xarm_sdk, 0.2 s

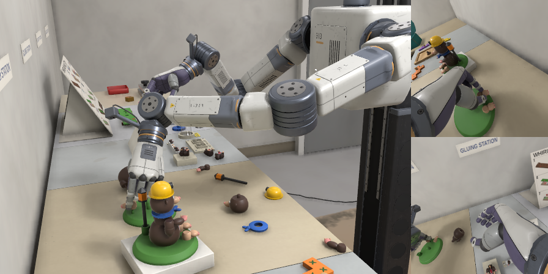R 605 -122 190, 39 66 -64, 87 -50 0, 40, tips 15 19 124, 21 74 125, 4 75 125, -12 75 122, -27 77 109. L 741 188 44, 32 -4 -95, -15 -99 0, 3, tips 15 -32 125, 16 -55 126, 7 -45 65, -10 -42 57, -22 -41 52. Base. Camera 811 1065 470, -26 -91 -31, -96 29 -4
right.set_servo_cartesian([604.6, -121.9, 190.4, 179.7, -50.0, 60.2])
right.set_gripper_position(355)
right.move_thumb(15.0, 19.1, 124.5)
right.move_index(21.0, 73.9, 125.3)
right.move_middle(4.0, 74.6, 124.9)
right.move_ring(-12.4, 75.3, 121.8)
right.move_little(-27.3, 76.7, 109.3)
left.set_servo_cartesian([740.8, 187.9, 44.0, -179.8, -18.9, -8.7])
left.set_gripper_position(24)
left.move_thumb(15.4, -32.4, 125.0)
left.move_index(16.0, -55.3, 126.0)
left.move_middle(6.7, -45.0, 65.0)
left.move_ring(-9.8, -42.3, 57.3)
left.move_little(-21.6, -40.9, 52.3)
base.move(0.0, 0.0, 0.0)

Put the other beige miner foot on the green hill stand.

right.set_servo_cartesian([604.8, -122.1, 190.0, 179.7, -50.0, 60.2])
right.set_gripper_position(356)
right.move_thumb(15.5, 19.7, 123.9)
right.move_index(21.0, 74.3, 126.2)
right.move_middle(4.0, 74.8, 124.9)
right.move_little(-27.3, 76.5, 109.3)
left.set_servo_cartesian([741.9, 188.5, 42.9, -179.4, -17.9, -8.3])
left.set_gripper_position(0)
left.move_thumb(16.5, -42.5, 121.9)
left.move_index(17.3, -46.0, 123.1)
left.move_middle(6.7, -45.0, 64.8)
left.move_ring(-9.9, -42.5, 57.2)
left.move_little(-21.3, -40.9, 52.2)
